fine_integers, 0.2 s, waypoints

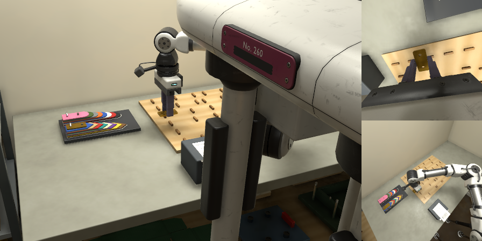R 717 25 77, -1 0 -100, 100 -1 -1, 29. Base. Camera -343 438 620, 82 -35 -45, -39 -92 1
71653,2506,7727,-22315,-22018,128,2908,0,0,0

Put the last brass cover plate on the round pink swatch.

74533,7577,7727,-22405,-21984,166,1912,1,-29,-2
